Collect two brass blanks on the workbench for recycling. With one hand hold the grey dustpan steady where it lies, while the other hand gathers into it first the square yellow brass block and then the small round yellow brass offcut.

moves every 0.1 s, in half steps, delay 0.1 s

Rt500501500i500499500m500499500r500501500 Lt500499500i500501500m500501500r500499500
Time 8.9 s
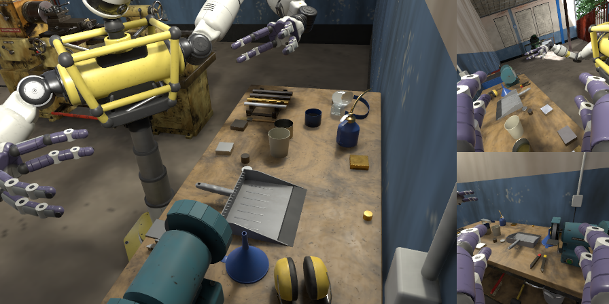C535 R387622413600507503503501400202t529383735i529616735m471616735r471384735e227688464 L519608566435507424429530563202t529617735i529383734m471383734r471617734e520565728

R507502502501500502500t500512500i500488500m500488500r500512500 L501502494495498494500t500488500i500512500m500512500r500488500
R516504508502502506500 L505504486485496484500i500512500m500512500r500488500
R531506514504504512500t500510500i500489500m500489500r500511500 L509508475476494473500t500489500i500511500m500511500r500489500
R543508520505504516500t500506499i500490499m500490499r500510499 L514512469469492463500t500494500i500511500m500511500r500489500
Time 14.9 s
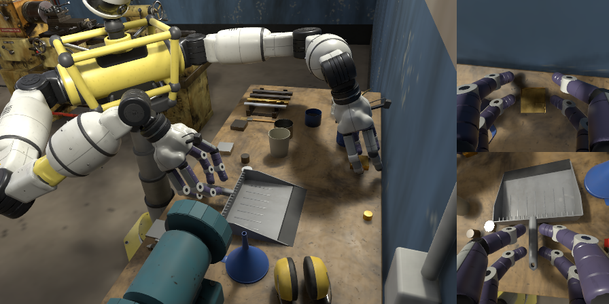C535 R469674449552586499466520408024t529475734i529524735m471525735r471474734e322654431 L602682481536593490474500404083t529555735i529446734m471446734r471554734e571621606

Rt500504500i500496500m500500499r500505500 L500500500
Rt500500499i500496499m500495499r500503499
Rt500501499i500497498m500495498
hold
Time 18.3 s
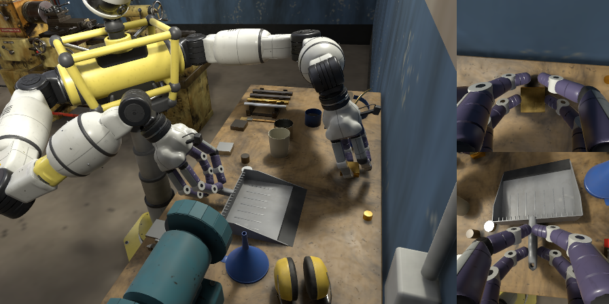C535 R470674449552586499466520408000t529485731i529510730m471521734r471478734e322653431 L590680470536593489471500404014t529522730i529483729m471461734r471540734e568620597

L454490460500510500500
L440494448500512500500
L425496436501516502500
L420494433500516500500
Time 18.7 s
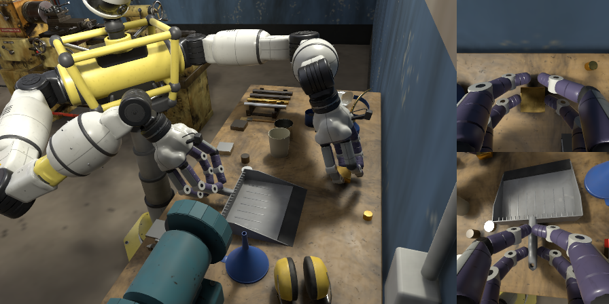C535 R470674449552586499466520408000t529485731i529510730m471521734r471478734e322653431 L579679461535593486464500407014t529522730i529483729m471460734r471540734e565619590

L419496431498518501500
L420496433498518501500
L418496434498518501500
L414496435498518501500
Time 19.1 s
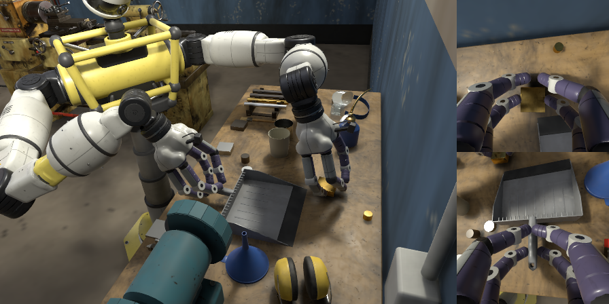C535 R470674449552586499466520408000t529485731i529510730m471521734r471478734e322653431 L563679446533593482452500412014t529522730i529483729m471461734r471540734e558619577

L411496440498518501500
L411496447498516501500
L404494455498516501500
L399494464497516500500
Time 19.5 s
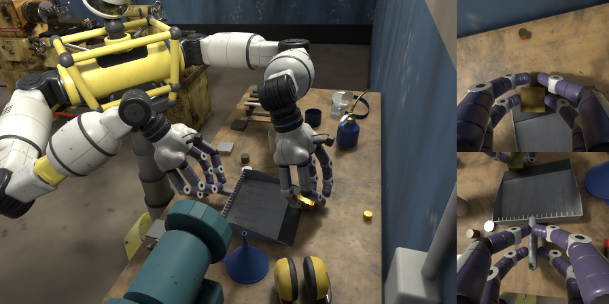C535 R470674449552586499466520408000t529485731i529510730m471521734r471478734e322653431 L545679434530593479442500418014t529522730i529483729m471461734r471540734e551619566

L395494470498516501500
L398496473498516501500
L404496474501516502500
L414496478501514502500
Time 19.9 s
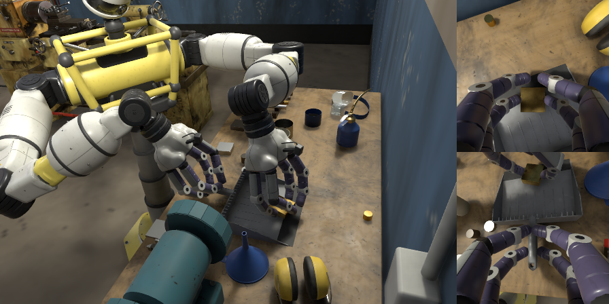C535 R469674449552586499466520408000t529485731i529510730m471521734r471478734e322653431 L524679427528593475433500425014t529522730i529483729m471461734r471540734e544618558

L431496483500512503500
L453500488
L468506492500504503500
L474512492
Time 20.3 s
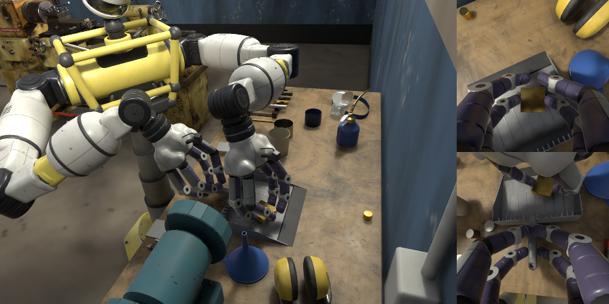C535 R470674449552586499466520408000t529485731i529510730m471521734r471478734e322654431 L511679423527593473429500430014t529522730i529483729m471461734r471540734e538618552

L482510496
hold
hold
hold
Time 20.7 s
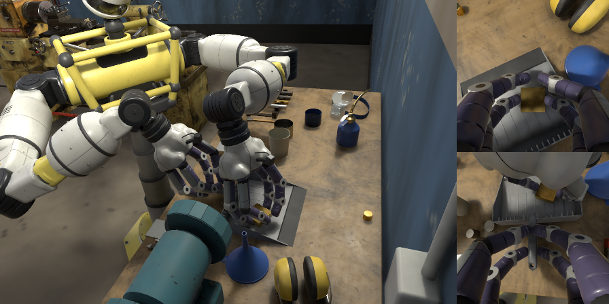C535 R469674449552586499466520408000t529485731i529510730m471521734r471478734e322654431 L508681422526593473428500431014t529522730i529483729m471461734r471540734e537619550

hold
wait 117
L498498501i500499500
L498496501t500507502i500491502m500514496r500486496
Lt500521504i500476505m500498499r500501499
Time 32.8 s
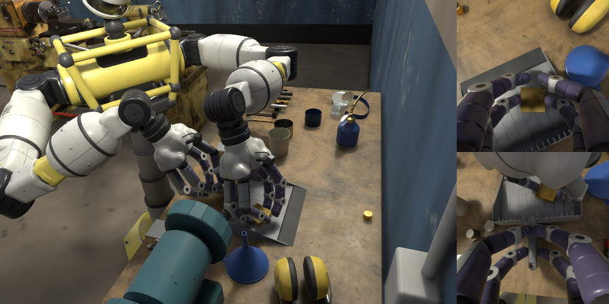C535 R469674449552586499466520408000t529485731i529510730m471521734r471478734e322654431 L508681423526593473428500430014t529522730i529483729m471461734r471540734e537619551

Lt500528504i500467505m500488500r500511500
Lt500523503i500473504m500486500r500513500
L500496500t500512501m500487501r500512501
L500484500m500495500r500505500
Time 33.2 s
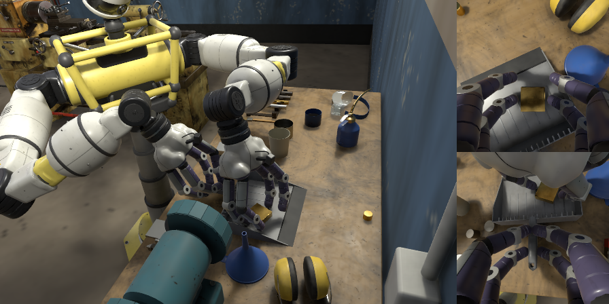C535 R469674449552586499466520408000t529485731i529510730m471521734r471478734e322654431 L507680423526593473428499431075t529551735i529450734m471450734r471551734e537619551

L502466499
L512456499499498498500r500499500
L526460500496496495500
L550478499493492488500
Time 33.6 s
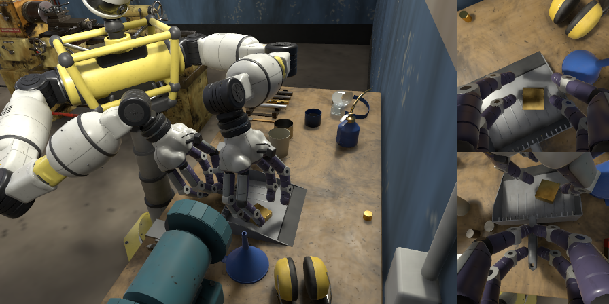C535 R469674449552586499466520408000t529485731i529510730m471521734r471478734e322654431 L510673422527592472429500430080t529553735i529448735m471447734r471553735e537615551

L572492498488486481500
L589498497484482477500
L597500498483482475500
L603498499484482472500
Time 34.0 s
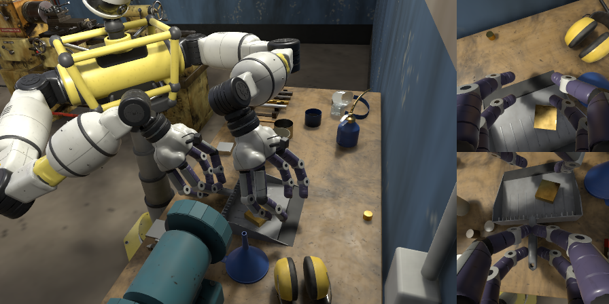C535 R469674449552585499466520408000t529485731i529510730m471521734r471478734e322654431 L525671422541586468436502423080t529553735i529448735m471447734r471553735e540614554

L603500496485482474500
L603500496484482472500
L603500496484482472500
L600500496482482473500
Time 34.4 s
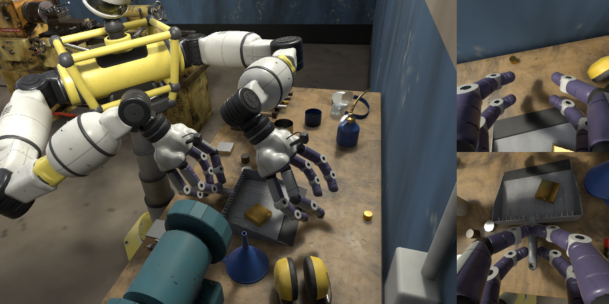C535 R469674449552586499466520408000t529485731i529510730m471521734r471478734e322654431 L550670421562571467449504414080t529553735i529448735m471447734r471553735e544614558

L600502496482482473500
L602502497484482472500
L596502496485482474500e498508497
L578500496486486478500
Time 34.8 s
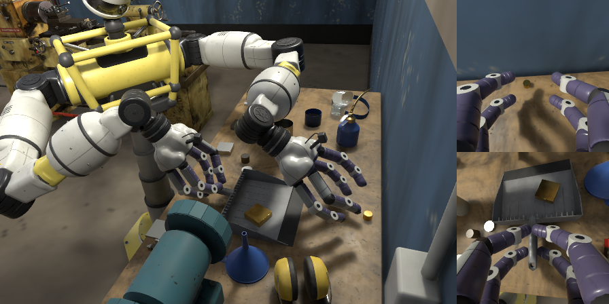C535 R469674449552586499466520408000t529485731i529510730m471521734r471478734e322654431 L569670421576557469460503408080t529553735i529448735m471447734r471553735e544616559

L562500498488490481500
L540500499493494488500
L524500499495496491500
hold
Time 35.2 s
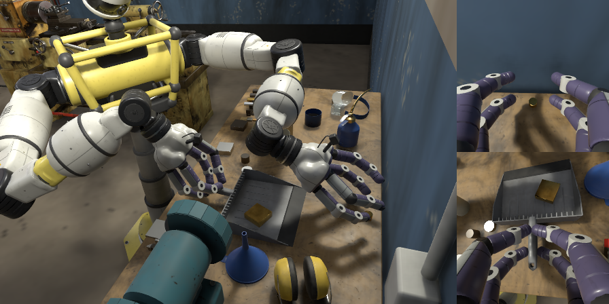C535 R469674449552586499466520408000t529485731i529510730m471521734r471478734e322654431 L581670421583547471467500406080t529553735i529448735m471447734r471553735e544618558

hold
L500500500
hold
L502502499t500494500i500506500m500506500r500494500
L505514496t500488500i500512500m500512500r500488500
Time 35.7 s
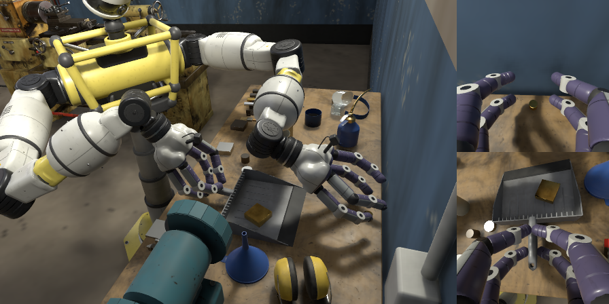C535 R469674449552586499466520408000t529485731i529510730m471521734r471478734e322654431 L582670420584545471467500405080t529553735i529448735m471447734r471553735e544618558

L507528492t500488500i500512500r500488500
L507538492t500499500i500505500m500505500r500495500
L504538495t500495499i500507499m500506499r500493499
L502532499t500496500i500504500m500504500r500496500
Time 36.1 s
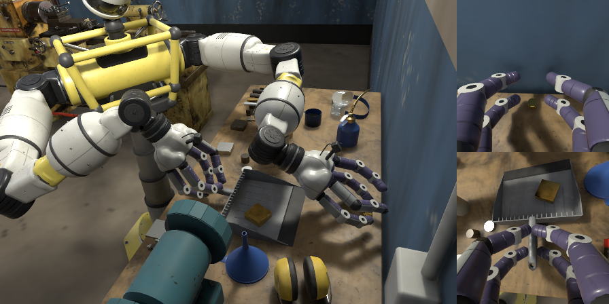C535 R469674449552586499466520408000t529485731i529510730m471521734r471478734e322654431 L583675419584546471468500405059t529543735i529459735m471458734r471542735e543621556

L500528500m500504500
L500516500t500498499i500505499m500504499r500495499
Lt500492498i500513497m500512498r500487497
Lt500499500i500499500m500501500r500500501
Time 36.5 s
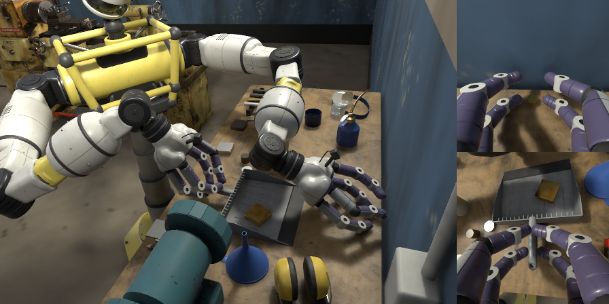C535 R469674449552586499466520408000t529485731i529510730m471521734r471478734e322654431 L583680419584545471468500405044t529536734i529467733m471465733r471534733e543624556

Lt500501501m500498501r500504501
Lt500498502i500502502m500502502r500498502
L498500501t500489500i500510501m500510501r500488500
Lt500488500i500512500m500511500r500488500
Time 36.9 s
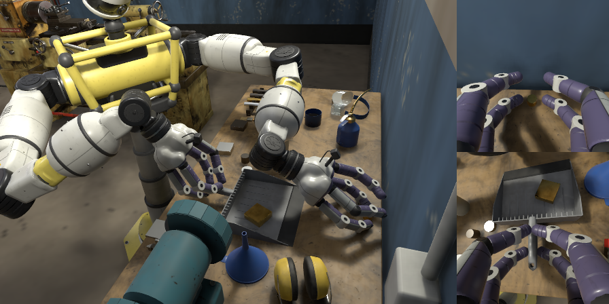C535 R469674449552586499466520408000t529485731i529510730m471521734r471478734e322654431 L583680419584545471467500405041t529534735i529467735m471466735r471533735e543624556

L498500501t500496499i500501499m500502499r500498499
Lt500497499i500506498m500505498r500495498
Lt500494498i500509497m500509497r500491497
Lt500492498i500513497m500512497r500488497
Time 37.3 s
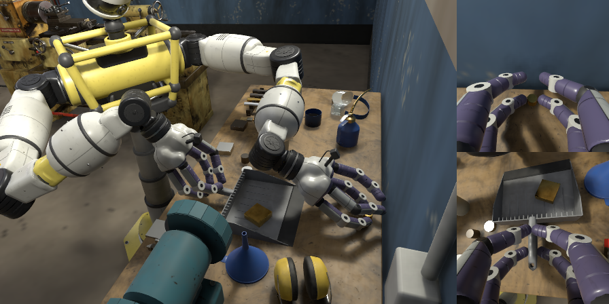C535 R469674449552586499466520408000t529485731i529510730m471521734r471478734e322654431 L583680419584545471467500405024t529525734i529476734m471475733r471524734e543624556

hold
Li500504499
hold
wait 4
L497498502
